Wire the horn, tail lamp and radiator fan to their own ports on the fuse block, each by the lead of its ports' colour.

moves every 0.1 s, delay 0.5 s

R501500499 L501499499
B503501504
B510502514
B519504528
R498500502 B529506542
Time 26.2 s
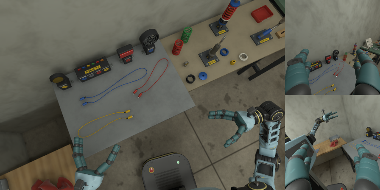C575 R578684266405507469474536589112t519434631i519566631m481566631r481434631e652733231 L463654249518507598598498482111t519566631i519434631m481434631r481566631e443685128

L497502503 B537509554
B544511563
B549512571
B552513575
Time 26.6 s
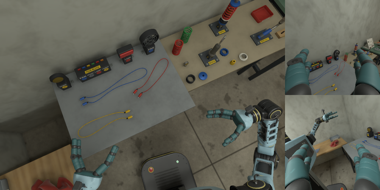C575 R575684267406507467471536589112t519434631i519566631m481566631r481434631e650733234 L461653248515507599599498485111t519566631i519434631m481434631r481566631e443684127

B552514577
B551514575
B548513571
B544511564
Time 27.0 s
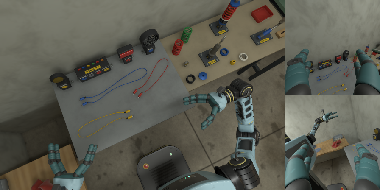C575 R550684284413507452457536583112t519434631i519566631m481566631r481434631e632732260 L440654246499507600600498501111t519566631i519434631m481434631r481566631e443684123

B537509555
B530507543
B521505530
B511502516
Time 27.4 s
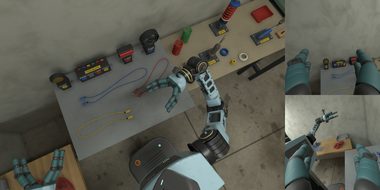C575 R512684299425507434440537571112t519434631i519566631m481566631r481434631e598732293 L414654237477507597597498523111t519566631i519434631m481434631r481566631e444685118

hold
hold
hold
hold
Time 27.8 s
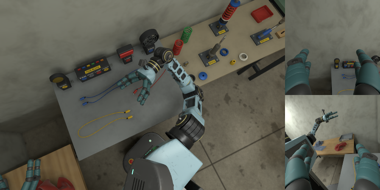C575 R486684303436507423430537561112t519434631i519566631m481566631r481434631e569733312 L397654228463507593593498538111t519566631i519434631m481434631r481566631e445685114

hold
hold
hold
hold
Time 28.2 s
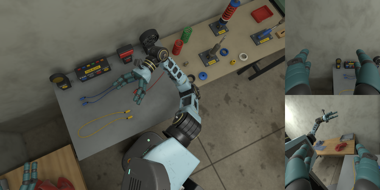C575 R484684303438507422429536560112t519434631i519566631m481566631r481434631e563733315 L397654226461507592592498539111t519566631i519434631m481434631r481566631e446685113

R501502500t500507500i500493500m500493500r500507500
R499504501t500512500i500488500m500488500r500512500
R499504501t500511500
Rt500511499i500489499m500489499r500511499
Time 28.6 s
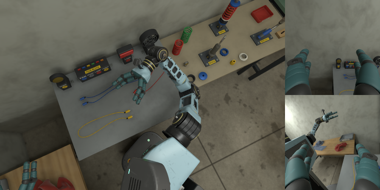C575 R483684303437507422429537560112t519434631i519566631m481566631r481434631e563732315 L396654226461507592592498539111t519566631i519434631m481434631r481566631e445685114

R501501499t500511500i500489500m500489500r500511500
Rt500511500i500489500m500489500r500511500
Rt500512500i500488500m500488500r500512500
Rt500512500i500489500m500489500r500511500
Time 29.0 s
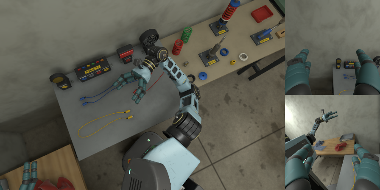C575 R483685304437507422429536560099t519443631i519558632m481558632r481442632e563733314 L396654226461507592592498539111t519566631i519434631m481434631r481566631e445685114

Rt500512500i500489500m500489500r500511500
Rt500512500i500488500m500488500r500512500
R502499499t500512500i500488500m500488500r500512500
Rt500511500i500488500m500488500r500512500
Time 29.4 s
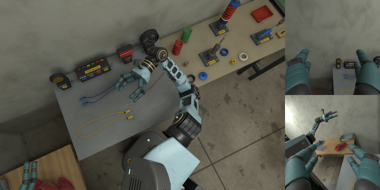C575 R483685304437507422429536560074t519456631i519546631m481546631r481454631e563733314 L396654226461507592592498539111t519566631i519434631m481434631r481566631e445685114

Rt500505500i500489500m500489500r500511500
Rt500504500i500494500m500494500r500506500
Rt500503499i500496499m500496499r500504499
Rt500509497i500489496m500489496r500511496
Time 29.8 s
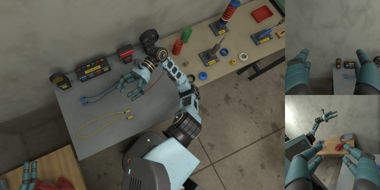C575 R483685304437507422429536560047t519470631i519533631m481533631r481467631e563733314 L396654226461507592592498539111t519566631i519434631m481434631r481566631e445685114

Rt500501500i500499500m500499500r500501500
R501499498t500498501
R500495495498498500500
R499489490495495500500e500495505
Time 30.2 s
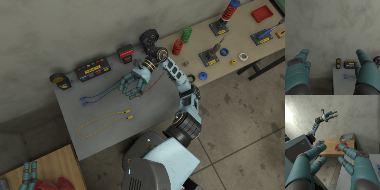C575 R483685303437507422429536560028t519479631i519522631m481522631r481478631e563733314 L396654226461507592592498539111t519566631i519434631m481434631r481566631e445685114

R498481483491492500500e501490509
R497472476486489500500e502485513
R496465471480486498500e502481516
R494459469473484494500e503476519
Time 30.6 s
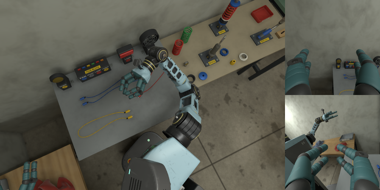C575 R483685303437507422429537560023t519481631i519519631m481519631r481481631e563733314 L396654226461507592592498539111t519566631i519434631m481434631r481566631e445685114

R491455471467484489500e505471520
R485455478460485482500e507466520
R476459489454489473500e510461519
R465469504449493464500e514458517
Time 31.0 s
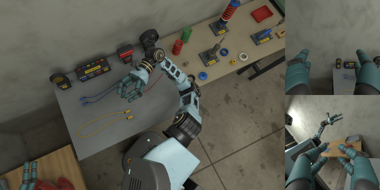C575 R482679298445499416424542549025t519479631i519521631m481521631r481479631e563730317 L396654226461507592592498539111t519566631i519434631m481434631r481566631e445684114

R452485522444500454500e519456513
R441509542441508446500e523452509
R437540563437516438500e529452503
R445576582435523432500e535452497
